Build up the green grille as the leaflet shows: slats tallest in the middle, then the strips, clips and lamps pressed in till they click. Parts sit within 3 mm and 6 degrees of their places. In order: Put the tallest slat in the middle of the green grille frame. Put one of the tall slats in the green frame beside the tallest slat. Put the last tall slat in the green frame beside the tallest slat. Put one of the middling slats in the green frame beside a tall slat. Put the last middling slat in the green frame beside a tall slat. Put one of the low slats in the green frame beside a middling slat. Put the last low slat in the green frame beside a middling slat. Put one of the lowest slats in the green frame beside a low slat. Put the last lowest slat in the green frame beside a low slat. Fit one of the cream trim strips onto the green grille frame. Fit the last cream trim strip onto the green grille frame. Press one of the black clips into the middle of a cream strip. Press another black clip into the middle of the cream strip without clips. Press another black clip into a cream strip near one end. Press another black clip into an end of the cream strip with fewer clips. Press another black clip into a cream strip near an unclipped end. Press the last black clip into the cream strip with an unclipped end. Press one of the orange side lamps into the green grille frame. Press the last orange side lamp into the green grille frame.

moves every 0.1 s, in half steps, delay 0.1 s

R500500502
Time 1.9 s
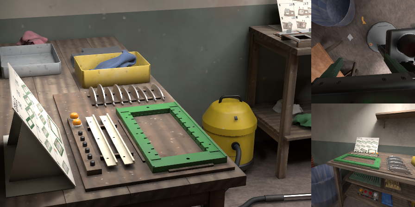C521 R681611550500600500530500595110e722533631

B502499501
B507496505
B513492510
B520488515
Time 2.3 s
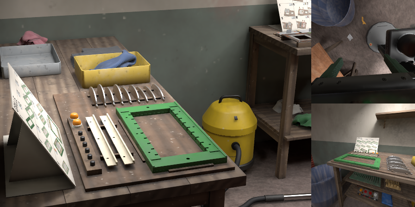C521 R681612551500600500529500596110e721533632

B527484519
B533481523
B538478528
B543475532
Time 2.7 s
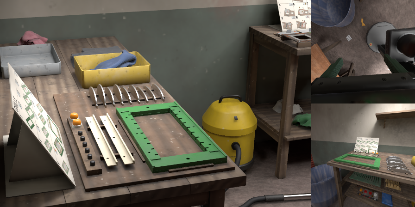C521 R675611559500600500523500597110e711533641

B548472534
B552470537
B555469540
B558468541
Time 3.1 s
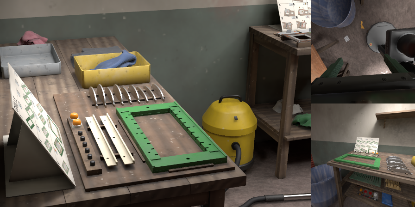C521 R665611571500600500512500599110e692533656

B560467542
B560466543
B560466544
B560467543
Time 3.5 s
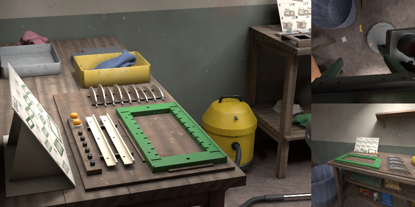C521 R650611584500600500499500600110e666533671

B558468542
B556469540
B553470538
B549472535
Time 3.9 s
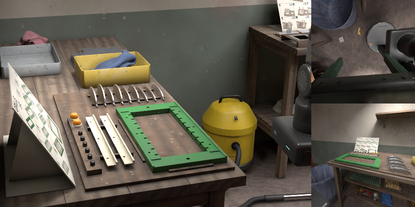C521 R634611594500600500486500599110e639533683

B545474532
B540477529
B535480525
B529483521
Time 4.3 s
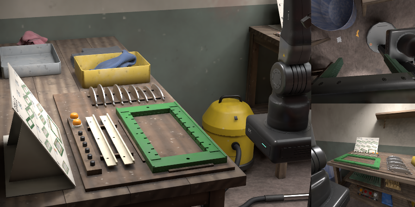C521 R621611601500600500476500597110e617533690

B522487517
B516491512
B509494507
hold
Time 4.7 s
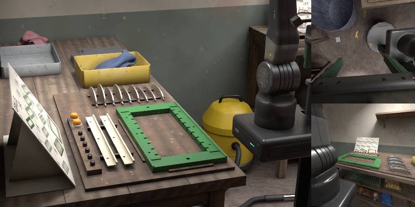C521 R615611603500600500472500596110e605533693

hold
hold
hold
hold
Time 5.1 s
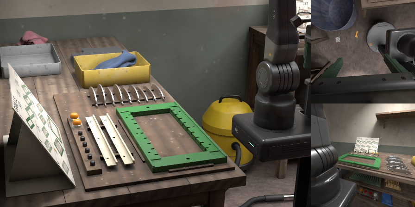C521 R615612603500600500471500596110e604533693

R481502503500504500460
R461504505500508500460
R431506510500512500460
R406508512500516500460
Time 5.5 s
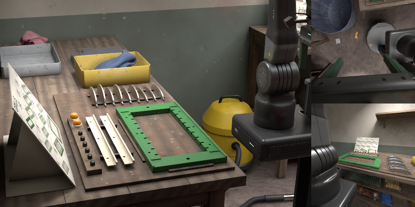C521 R609612604500600500475500597098e604533694

R393510516500520500460
R391512517500522500460
R391512521499522502460
R391514526499520502478
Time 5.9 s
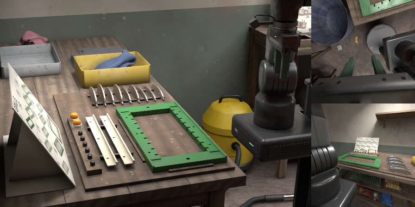C521 R586615607501600500491500600034e606533694

R393514533501520503500
R395516538501522503500
R397518543501522503500
R398518546501520503500
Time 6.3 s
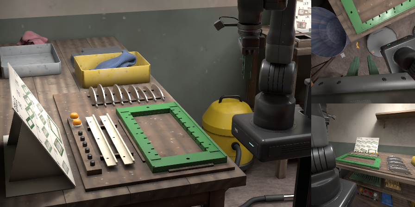C521 R563618615501600500507500600023e608533691

R402518552501520503500
R404520557501522503500
R408520563499522502500
R412522565500520500500
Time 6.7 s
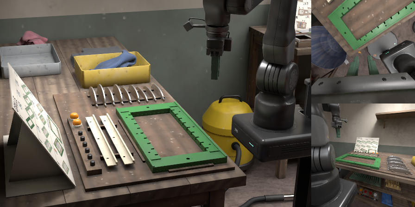C521 R542623626501600500523500597023e606532685

R416522571502520501500
R419522574501522503500
R423522578501522503500
R426524582502520501500
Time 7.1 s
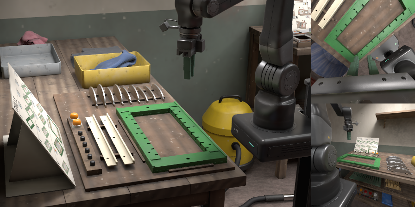C521 R523627642501600499539501592023e600533680

R428524582502520501500
R430524583501522503500
R431524586501522503500
R433524587502520501500
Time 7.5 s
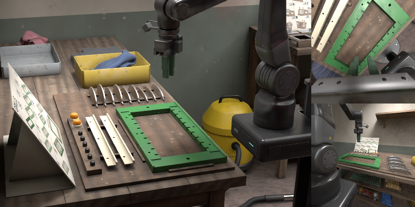C521 R507633660500600499553501585023e590534678

R434524585502520501500
R432524584502522501500
R431524586502522501500
R431524586502520501500
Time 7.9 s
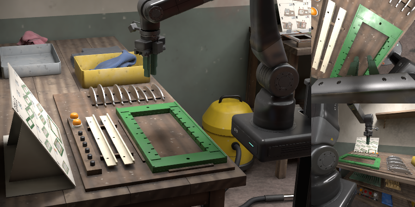C521 R492638679501600499566500575023e576537679

R432524584502520501500
R433524582502522501500
R434524585501522503500
R434524585501520503500
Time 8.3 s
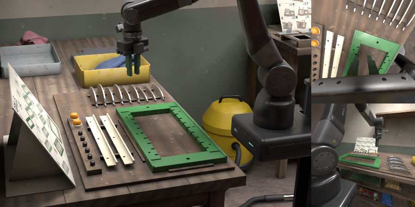C521 R477644698501600500578500563023e560543683

R434524583502520501500
R434524583502520501500
R434526583502522501500
R436528579500522500500
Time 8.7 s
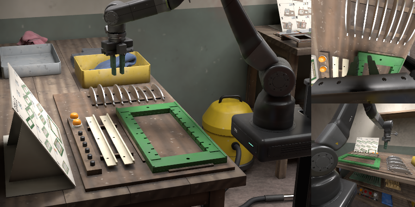C521 R461650717501600500587500550023e544552691

R442532571499518502500
R449534563501516503500
R458540554502516501500
R466548544502516501500
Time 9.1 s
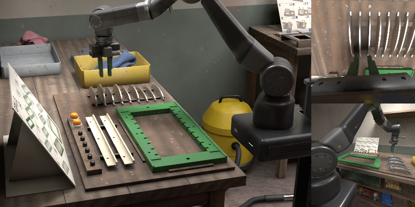C521 R449657732501600500593500537023e531565699

R480544526501512503500
R494534508501508503500
R503516499
hold
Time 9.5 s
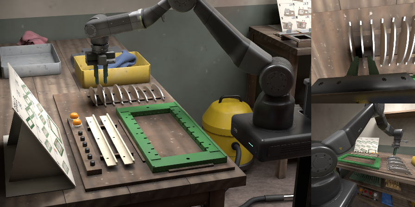C521 R445667737500600500596500529023e524573703

R503498499500500500500
hold
R501500498
R500512500
R502528501
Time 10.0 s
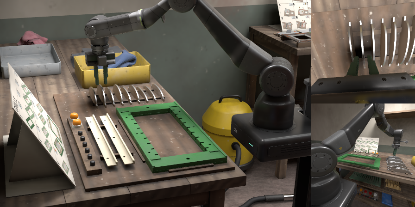C521 R444667737500600500596500529023e524573703

R504538502500498500500
R502538501
R503524499
R503510499
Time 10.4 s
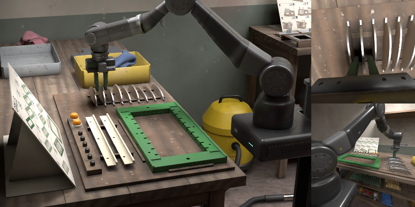C521 R444675738500600500595500530023e521577704

hold
hold
R503498499500500500477
hold
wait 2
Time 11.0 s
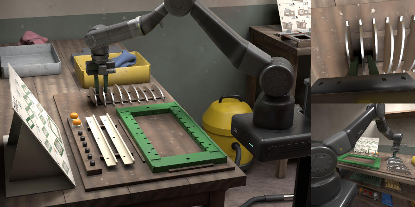C521 R444676738500600500595500530023e521577704

hold
hold
R502496496
R502486496
R501472498
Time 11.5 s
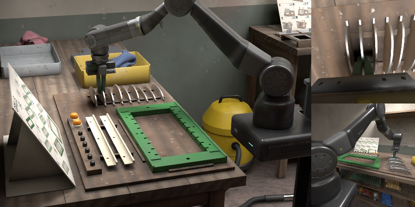C521 R444676738501600500595499530006e521577704

R502456501
R503446499
R507442494
R513450486500498500500
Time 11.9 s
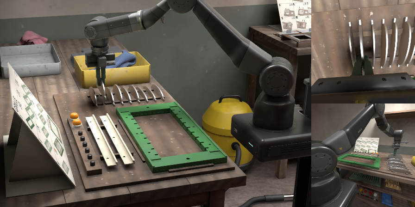C521 R444666738500600500595500530006e523574704

R527466466500486500500
R544480447500472500500
R553490438500464500500
R553496436500462500500
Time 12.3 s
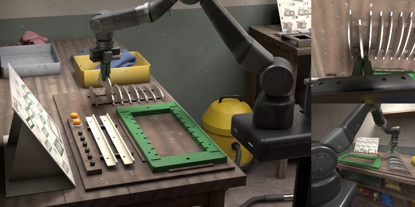C521 R451660729500600500590500544006e530566699

R553500436500464500500
R553500436500464500500
R553502436500462500500
R553502436500462500500
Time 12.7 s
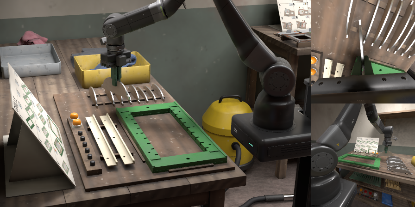C521 R463661715500600500573500568006e539556692

R553502436500462500500
R551502435500462500500
R551504437500462500500
R553504438499462497500
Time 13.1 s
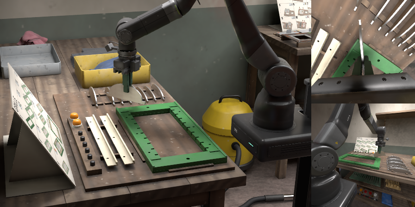C521 R474662701499600500550500587006e547550685

R553502436499464497500
R553502436500464500500
R553504438500462500500
R553504438500462500500
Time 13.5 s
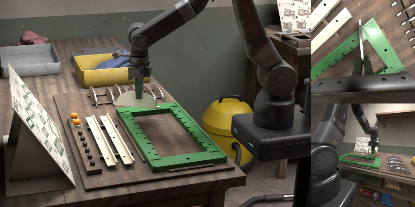C521 R486663686500600500523500597006e555546679

R553504438500462500500
R553502436498462499500
R551502437498464499500
R553506438500464500500
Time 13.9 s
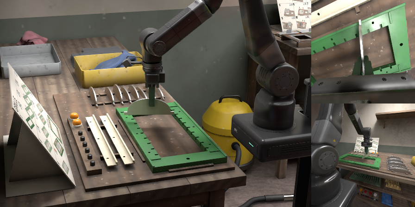C521 R497664672500600500493500600006e563542674

R553508438500468500500
R551510441498474499500
R539514454498484499500
R526514470
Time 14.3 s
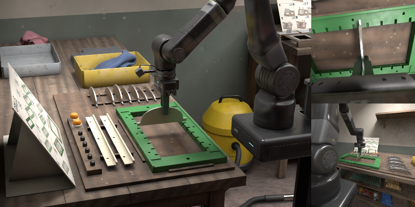C521 R508667659500600500471500596006e569540669

R513508486
hold
hold
hold
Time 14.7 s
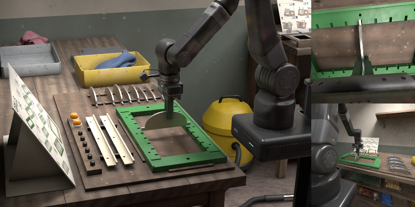C521 R510669656500600500470500596006e570540667

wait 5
R502504501
R502512501
R502516501
R502514501
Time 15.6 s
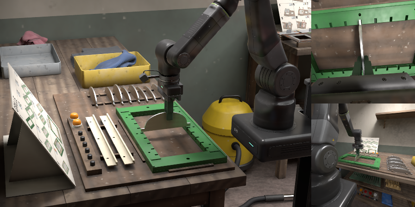C521 R510670656501600500471500596006e569541667

R502514501
R502512501499500502500
R502506501
hold
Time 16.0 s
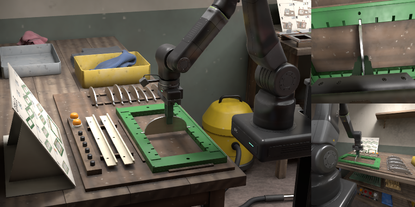C521 R510673656500600500471500596006e566542666

hold
R502498501500500500510
R502498501500500500507
hold
hold
